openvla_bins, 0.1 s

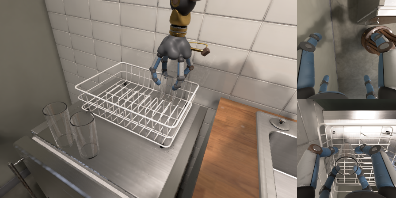R 89 -79 663, -7 81 58, -96 11 -27, 79, tips 0 -49 179, 49 0 179, 0 49 179, -49 0 179. L -739 -98 293, -7 82 57, 95 -11 27, 195, tips 0 110 179, 110 0 179, 0 -110 179, -110 0 179. Camera 1309, 7 -81 -58

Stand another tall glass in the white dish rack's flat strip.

128 120 121 128 128 128 114 128 128 128 128 128 128 128 128 128 128 128 128 128 128 128 128 128 128 255 128 128 128 128 128 128 128 128 128 128 128 128
